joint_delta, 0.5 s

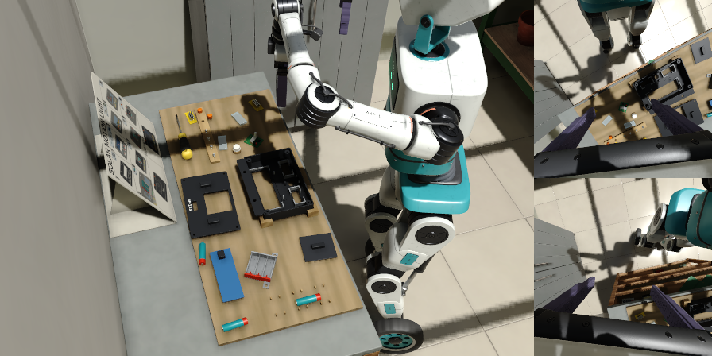R joints 16 115 13 127 -53 97 -141, 271 -346 1142, 0 0 -100, 0 100 0, 128. L joints 107 4 -83 77 -75 102 -105, 438 -35 1118, 0 0 -100, 0 100 0, 128. Torso joints 393. Base. Camera 381 1315 2312, 5 -64 -76, -100 -8 0

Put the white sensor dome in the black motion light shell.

R500500500500500501500500 L500500501500500500501500 B508500517
